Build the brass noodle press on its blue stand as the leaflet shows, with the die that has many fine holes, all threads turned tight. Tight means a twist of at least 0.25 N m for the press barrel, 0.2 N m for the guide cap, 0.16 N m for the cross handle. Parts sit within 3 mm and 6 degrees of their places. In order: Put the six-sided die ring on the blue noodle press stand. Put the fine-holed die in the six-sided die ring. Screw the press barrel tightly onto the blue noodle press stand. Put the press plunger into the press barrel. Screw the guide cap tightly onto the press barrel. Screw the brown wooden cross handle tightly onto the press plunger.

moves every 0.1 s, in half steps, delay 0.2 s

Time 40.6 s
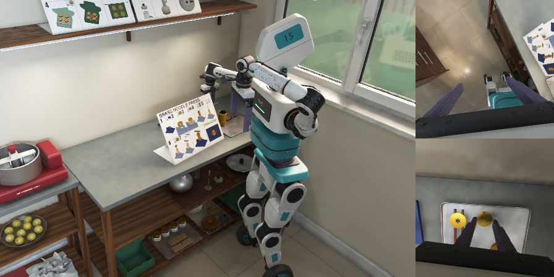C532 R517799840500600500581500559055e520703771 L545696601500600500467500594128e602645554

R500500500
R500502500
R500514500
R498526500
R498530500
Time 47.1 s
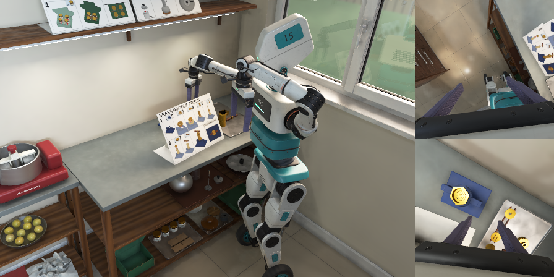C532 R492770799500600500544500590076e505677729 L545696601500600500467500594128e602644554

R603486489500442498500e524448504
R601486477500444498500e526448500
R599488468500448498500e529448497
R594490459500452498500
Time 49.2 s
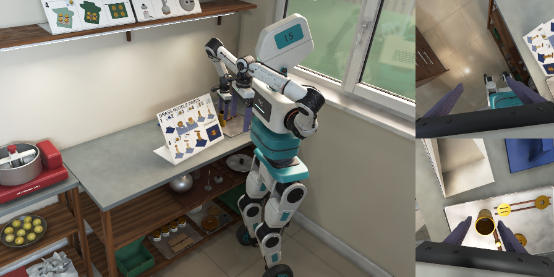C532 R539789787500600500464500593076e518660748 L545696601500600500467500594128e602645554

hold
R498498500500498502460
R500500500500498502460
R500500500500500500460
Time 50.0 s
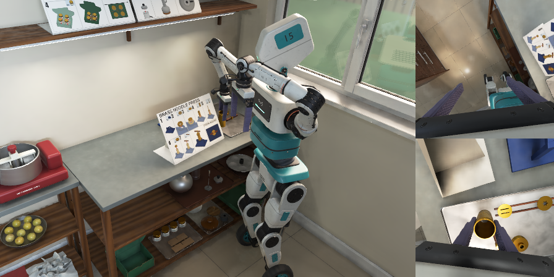C532 R539791787500600500463500593051e518662750 L545696601500600500467500594128e602645554

R500500498500500500490
hold
hold
R500500500
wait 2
R500480500
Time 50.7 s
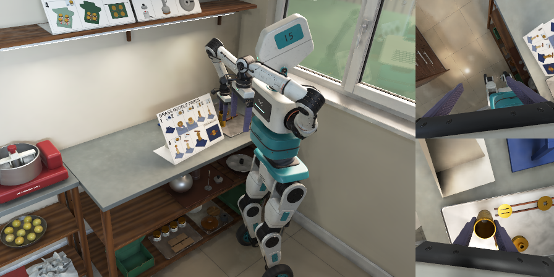C532 R539791786500600500463500593051e518661750 L545696601500600500467500594128e602645554

R496458501
R476434508500492500500
R453418514500482500500
R436416519500472498500
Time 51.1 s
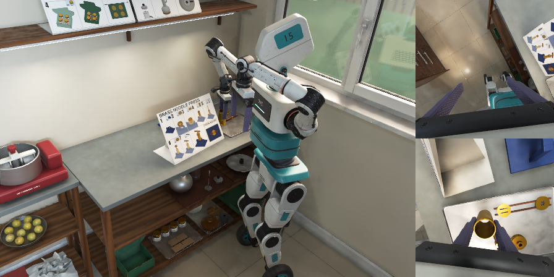C532 R539787787500600500463500593051e518659747 L545696601500600500467500594128e602645554

R428420520500466500500
R426422518500460500500
R422424515502456502500
R413442511502446502500
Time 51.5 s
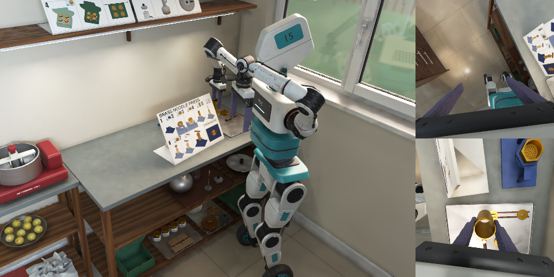C532 R526770790500600500446501584051e516655732 L545696600500600500467500594128e602645554

R401466507500436500500e502498498
R394486502500430500500
R391494497500428502500
R390498489499430504500
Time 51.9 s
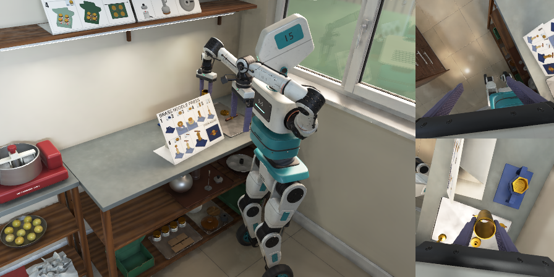C532 R507757792501600500417501555051e516654727 L545696600500600500467500594128e602645554

R392502481499432504500
R393504475502438502500e485524507
R398506470502446502500
R418522472500462502500
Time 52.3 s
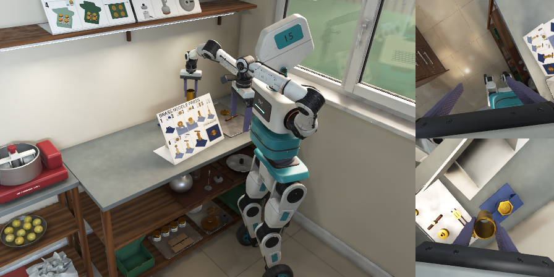C532 R483757790501600499400501504051e514658730 L545696601500600500467500594128e602645554

R443540478500478502500
R471544489500490502500
R490534496
R500518500
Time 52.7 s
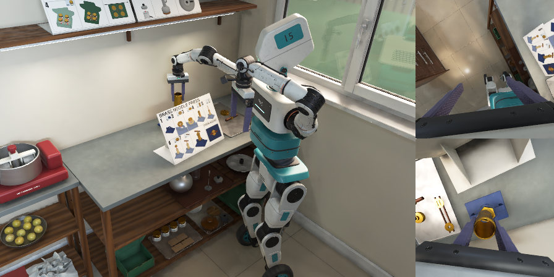C532 R465763784501600500404501474051e509667731 L545696600500600500467500594128e602645554

hold
R502498500
hold
hold
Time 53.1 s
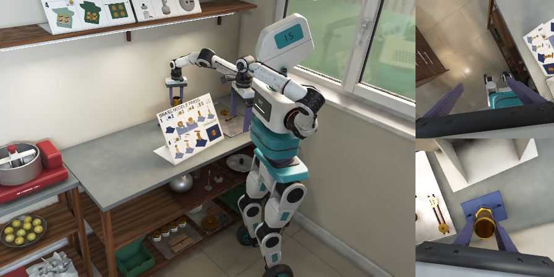C532 R463768784500600500404500472051e508670731 L545696601500600500467500594128e602644554

R502498502
R504498503500500502500
R502500502
R500502500
R500502498
R500502498
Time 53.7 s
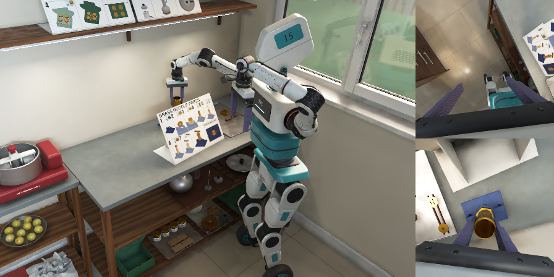C532 R464768784499600500404499473051e508670732 L545696601500600500467500594128e602644554

R500502500
R500504500
R500506500
R500508500
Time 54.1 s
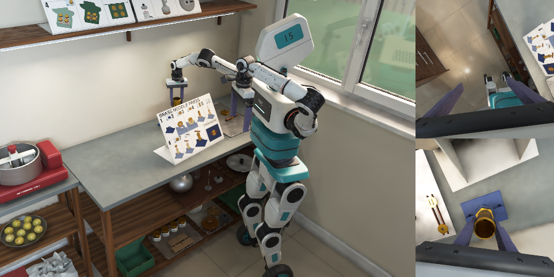C532 R464769784499600500404499472051e508670732 L545696601500600500467500594128e602644554

R500506500
R500504498
hold
hold
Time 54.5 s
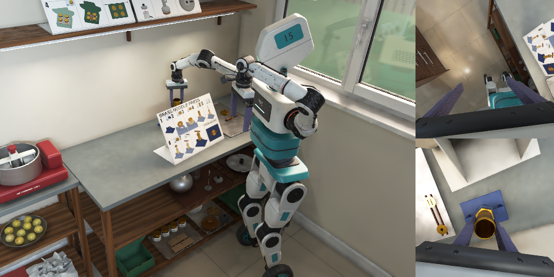C532 R464772784500600500404500472051e507672732 L545696601500600500467500594128e602644554

hold
R502500500500526500500e500500500
R502500500500556500500
R502500500500584500500
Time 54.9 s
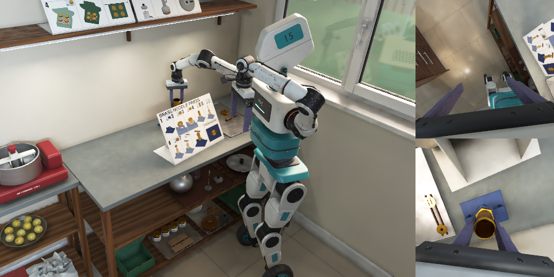C532 R464772784500600500403500475051e507672732 L545696601500600500467500594128e602644554

R500500500500604500500e491518482
R500500500500612498500
R500500500500612498500
R502500500500612500500e493518485
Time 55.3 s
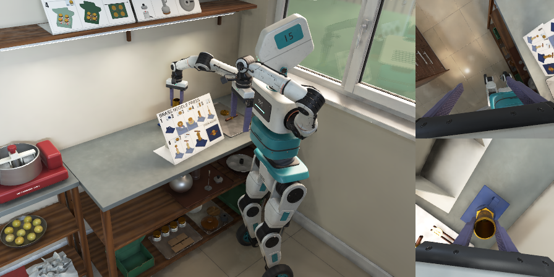C532 R464772784500600500409500541051e506674729 L545696600500600500467500594128e602645554

R502500500500614500500
R502500500500614498500e493518491
R502500500500614498500
R502500500500614500500
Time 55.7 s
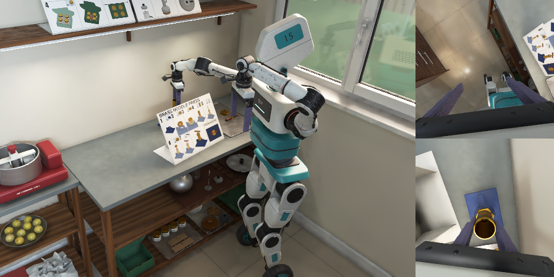C532 R464772784500600500472500596051e504679725 L545696601500600500467500594128e602645554

R502500500500612498500e495518493
R502500500500612498500
R502500500500614500500
R502500502500614498500e496518497
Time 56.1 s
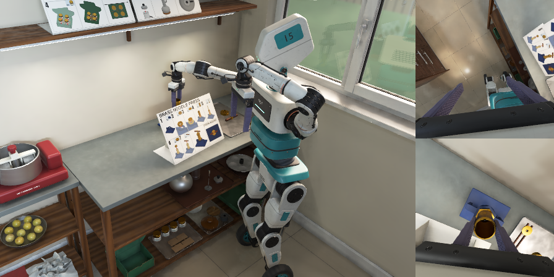C532 R464772784500600500555500584051e503683723 L545696600500600500467500594128e602645554

R502500502498614498500
R502500500500614500500e496512501
R502500500500614500500
R502500500500612500500
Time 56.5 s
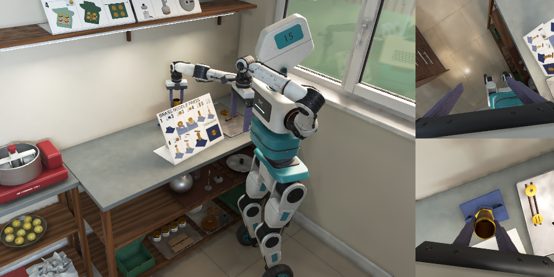C532 R464772784500600500599500512051e502687722 L545696600500600500467500594128e602645554

R502500500500612500500e496512501
R502500500500614498500
R502500500500614498500e498510500
R502500500500614500500
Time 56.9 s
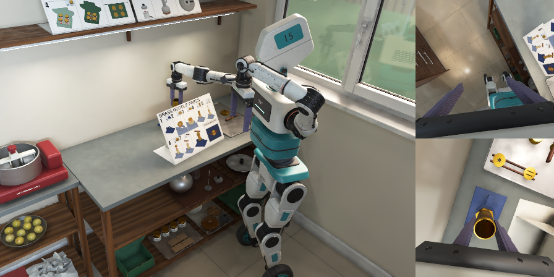C532 R464772784500600500574500433051e502690721 L545696601500600500467500594128e602645554

R502500502500614500500
R502500502498614500500e500508502
R502500500500610500500
R502500500500592500500
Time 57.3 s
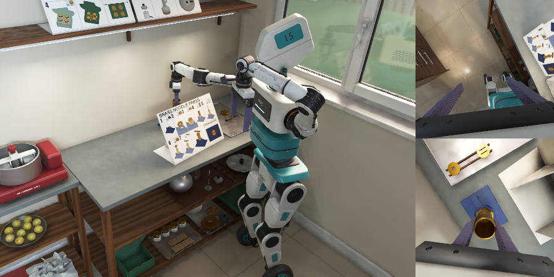C532 R464772784500600500496500400051e501692720 L545696600500600500467500594128e602644554

R502502500500568500512e500500498
R502502500500538498500
hold
R500502502
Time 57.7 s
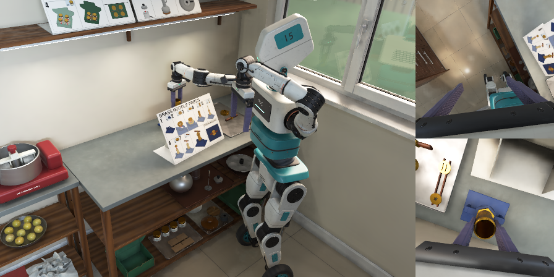C532 R464772784499600500439499421051e501693720 L545696600500600500467500594128e602645554

R498500500500494500500
R498500498500472500500
R498500498500446502500
R500500500500418502500
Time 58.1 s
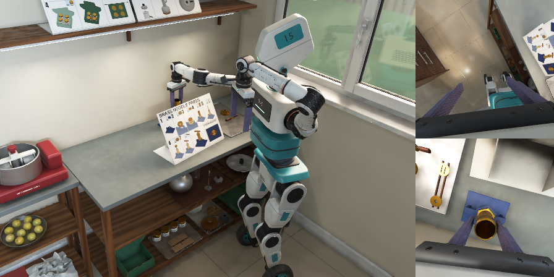C532 R464772784500600500441500420063e501693720 L545696601500600500467500594128e602645554

R500500500500396500500e501488504
R500500500500386500500
R500500500500386500500
R500500500500386500500e501490504
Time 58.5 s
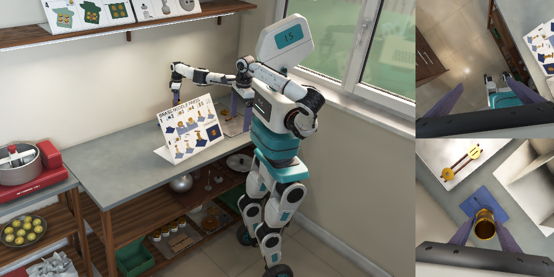C532 R464772784500600500503500400063e501692720 L545696601500600500467500594128e602645554

R500500500500386500500
R500500500500386500500e501488506
R500500500500384500500
R498498500500384500500e504484503
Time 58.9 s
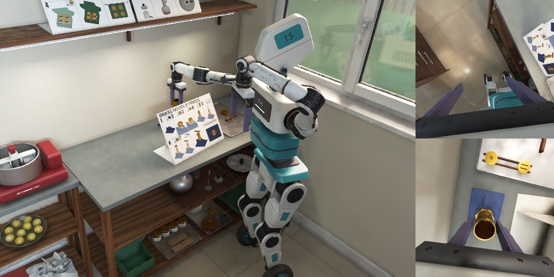C532 R464773784500600500579500438063e501690721 L545696600500600500467500594128e602645554

R500500500500386500500
R500500500500386500500
R502500500500386500500e503484505
R500500500500386500500
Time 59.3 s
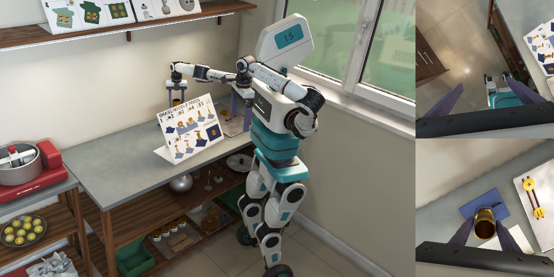C532 R464772784500600500598500521063e502687722 L545696600500600500467500594128e602645554

R500500500500386500500e505482505
R500500500502386500500
R500500500500386500500e505482507
R500500500500386500500
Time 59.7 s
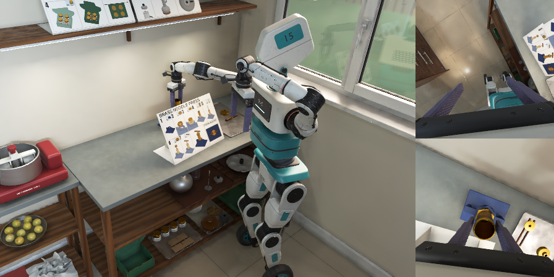C532 R464772784500600500547500588063e503684723 L545696600500600500467500594128e602645554

R500500500500386500500e507480509
R500500500502386500500
R500498500500386500500e508478512
R500500500500384500500
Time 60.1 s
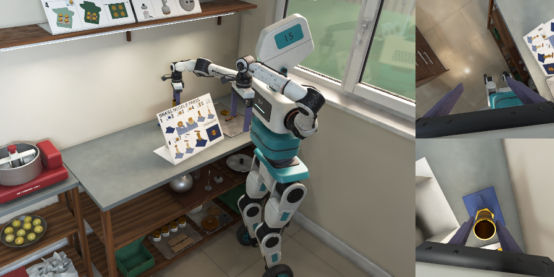C532 R464773784500600500462500593063e504680725 L545696601500600500467500594128e602645554

R500500500500384500500e507480515
R502500500500386500500
R500498500500390500500e511476520
R500500500500408500500
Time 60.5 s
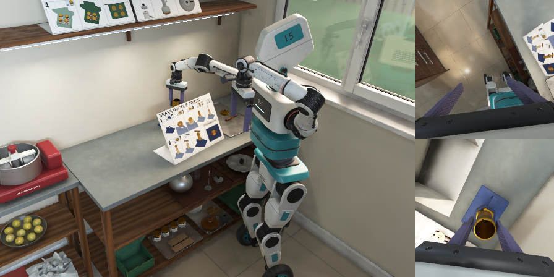C532 R464772784500600500405500530063e505676728 L545696601500600500467500594128e602645554

R498500500500432502460
R500500500500462500460
R500500500500488500460
hold
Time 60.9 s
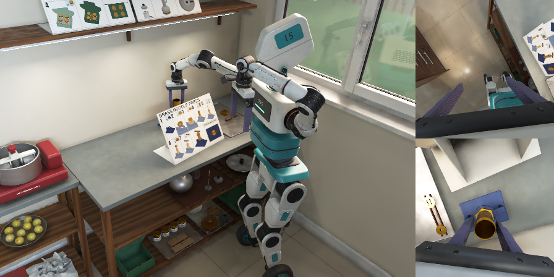C532 R464772784500600500405500469063e507672732 L545696601500600500467500594128e602644554

R500500500500500500460
R500500500500500500490
R500500500500500500490
R500500500500502500490
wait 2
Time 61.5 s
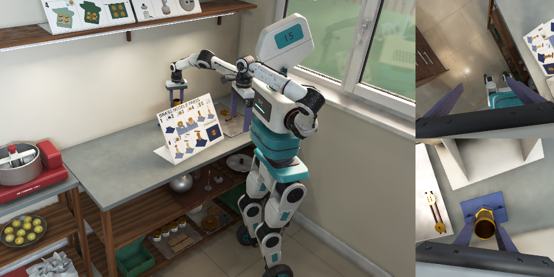C532 R464772784500600500406500467052e507672732 L545696600500600500467500594128e602644554

hold
hold
R500500500500526502500
R500500500500556500500
R500500500500584500500e494512485
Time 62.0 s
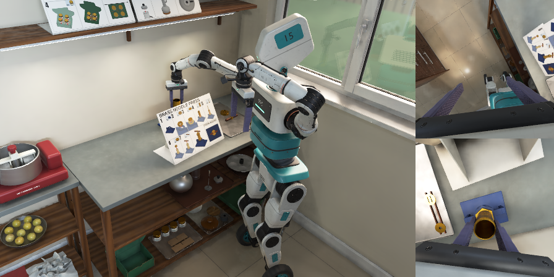C532 R464772784500600500405500470052e507672732 L545696601500600500467500594128e602644554

R500500500500604500500
R500500500500612500500e493518483
R500500500500614500500
R500500500500614500500
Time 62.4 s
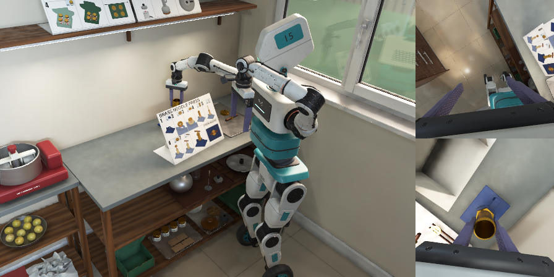C532 R464772784500600500407500537052e505675729 L545696600500600500467500594128e602645554

R500500500500614500500e492520486
R500500500500614498500
R500500500500616498500e495518491
R500500500500616500500
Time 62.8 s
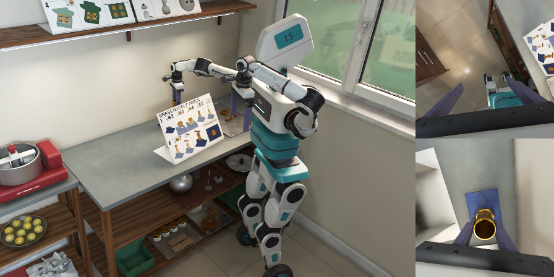C532 R464772784500600500468500595052e504680725 L545696601500600500467500594128e602645554

R502500500500614500500
R500500500500614500500e495516495
R500500500500614498500
R500500500500614500500e496514497
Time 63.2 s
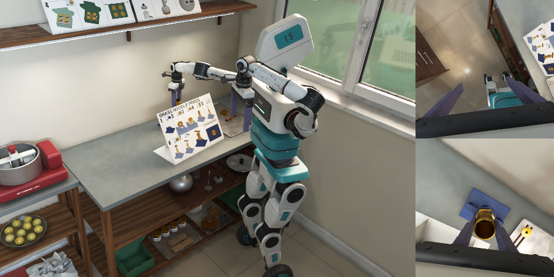C532 R464773784500600500552500585052e503684723 L545696601500600500467500594128e602645554

R502500500500614500500
R500500500500616500500
R500500500498616500500e498512500
R500500500498614500500
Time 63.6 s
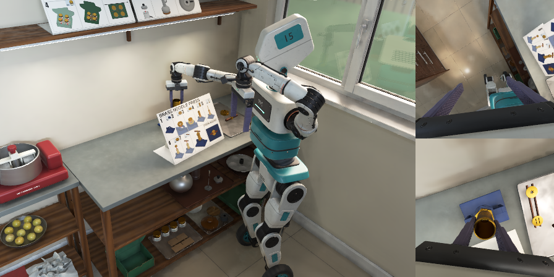C532 R464773784500600500599500515052e502687721 L545696600500600500467500594128e602645554

R500500500500614500500e498510500
R500500500500614500500
R500500500500614500500e498510500
R500500500500614500500
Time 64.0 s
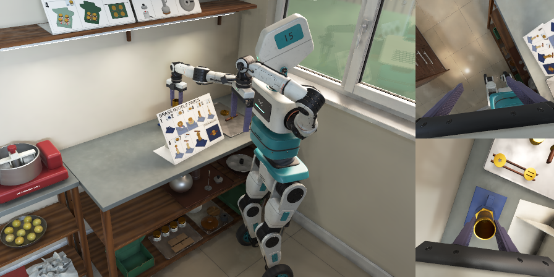C532 R464773784500600500575500433052e501690721 L545696600500600500467500594128e602645554

R500500500500616500500e500504498
R500500500500616502500
R500500500500610502500
R500500500500592500500
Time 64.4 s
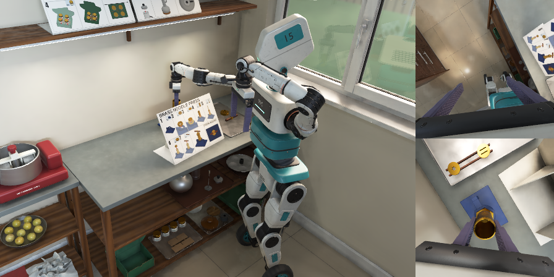C532 R464773784500600500497500400052e501692720 L545696600500600500467500594128e602645554

R500500500500570500511e500498500
R500500500500538500500
R500500500500512502500
hold
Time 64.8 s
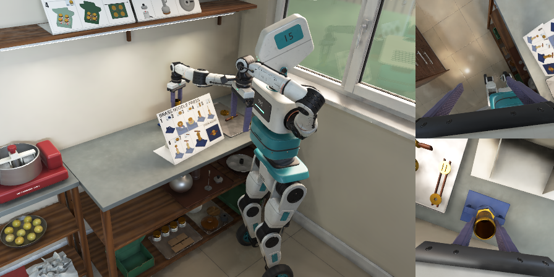C532 R464773784500600500439500421052e501694720 L545696601500600500467500594128e602645554

hold
hold
R500500500500496500500
R500500500500474500500
R500500500500446500500
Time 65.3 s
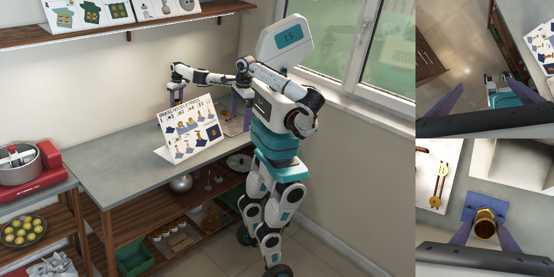C532 R464773784499600500437500422063e501693720 L545696600500600500467500594128e602645554

R500500500500416500500
R500500500500396500500e502490502
R500500500500388500500
R500500500500386500500
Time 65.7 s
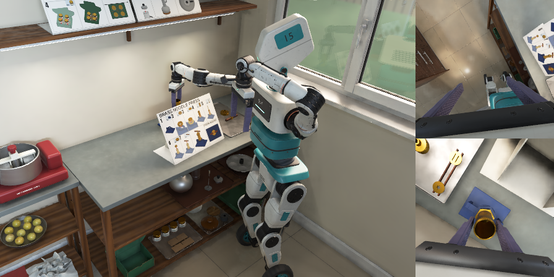C532 R464773784500600500472500404063e501693720 L545696600500600500467500594128e602645554

R500500500500384500500e502492502
R500500500500384500500
R500500500500386500500e501488506
R500500500500386500500
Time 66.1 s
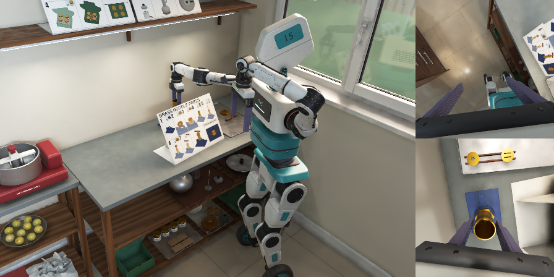C532 R464773784500600499555500416063e501692721 L545696600500600500467500594128e602645554

R500498500500386500500e504482503
R500500500500386500500
R502500500500386500500
R502500500500386500500e504484503
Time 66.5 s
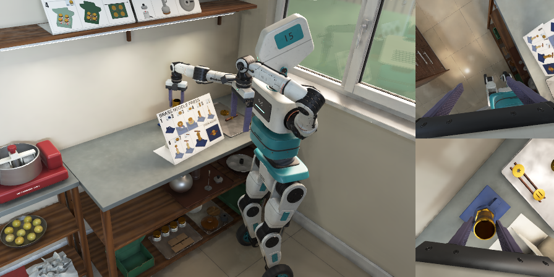C532 R464773784500600500599500488063e502689722 L545696601500600500467500594128e602645554

R500500500500386500500
R500500500500386500500
R500500500502384500500e503482505
R500500500502384500500
